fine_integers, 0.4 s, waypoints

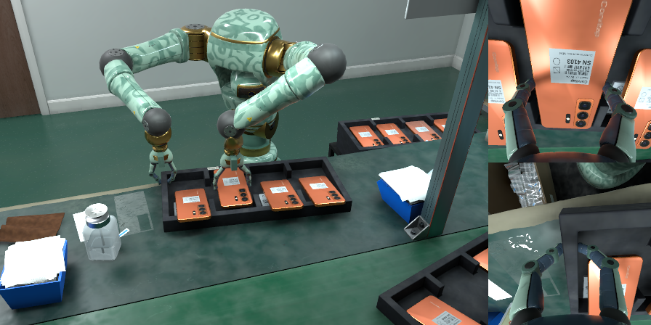R 431 -32 32, 0 0 -100, -63 78 0, 11, tips 0 -10 97, 0 12 96. L 376 142 44, 0 0 -100, -63 78 0, 72, tips 0 42 97, 0 -41 97. Camera 1182 622 729, -73 -41 -55, -49 87 0
43109,-3168,3181,-10449,29610,6,1078,0,-1005,9663,0,1163,9620,37649,14170,4382,-10514,29591,-24,7214,0,4172,9703,0,-4132,9744

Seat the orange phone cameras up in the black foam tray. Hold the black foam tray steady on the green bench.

43090,-3170,3204,-10452,29612,8,0,0,90,9213,0,-356,8920,37768,14121,1858,-10502,29587,-30,5751,0,2959,9824,0,-2191,9864
